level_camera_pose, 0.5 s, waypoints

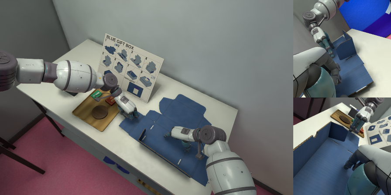R 214 865 347, -1 100 2, -81 -2 59, 82, tips 21 -14 151, 22 122 155, 8 54 93. L -36 862 484, 21 97 -13, -80 24 54, 8, tips 24 -21 135, 30 -44 90, 8 -55 93. Camera 883, 5 80 60, 100 -7 0
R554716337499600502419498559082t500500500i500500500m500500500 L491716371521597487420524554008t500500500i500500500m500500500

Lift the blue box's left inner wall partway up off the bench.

R554722336499600500419499558068t500509502i504487503 L492714371529594482422534553005t499497499m500500501
